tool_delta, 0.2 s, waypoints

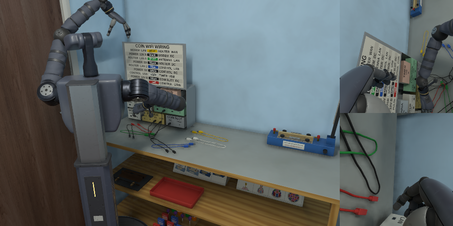R -259 754 1993, -9 71 69, -99 0 -13, 18, tips 15 24 124, 15 70 125, 6 44 74, -10 40 66, -21 39 60. L -313 149 1768, -17 97 15, -98 -15 -15, 96, tips 15 12 123, 21 -106 124, 4 -106 125, -13 -107 122, -28 -104 102. Base. Camera 1599, -1 35 94, 100 3 0

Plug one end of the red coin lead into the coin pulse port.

R505501507496499499499t500500500i500500499m500500500r500500500l500500500 L501500500t500500500i500500500m500500500 B500500500
